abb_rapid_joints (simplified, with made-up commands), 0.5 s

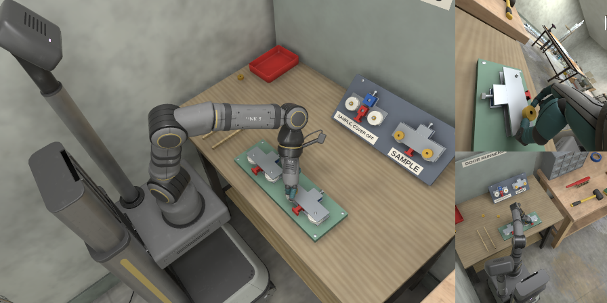R joints 63 11 37 102 -39 88 123, 316 -260 44, 1 1 -100, -77 -64 -1, 16, tips 15 19 91, 14 57 92, 5 38 53. Torso joints 387. Base. Camera -17 -661 891, 25 59 -77, 80 -57 -17
MoveAbsJ [62.6,10.8,36.8,101.9,-39.0,88.2,123.0], v10, fine, tool0;
g_MoveTo 16.2;
Set_thumb [15.1,18.8,90.9];
Set_index [14.3,57.5,91.8];
Set_middle [5.4,37.9,52.7];
Set_torso [386.8];
Set_base [0.0,0.0,0.0];

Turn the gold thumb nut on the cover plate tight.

MoveAbsJ [59.8,-15.8,19.0,127.4,-21.7,37.2,44.4], v300, fine, tool0;
g_MoveTo 16.4;
Set_thumb [14.1,19.2,90.9];
Set_index [13.9,59.0,91.8];
Set_middle [5.4,36.9,58.8];
Set_base [0.1,0.0,0.0];
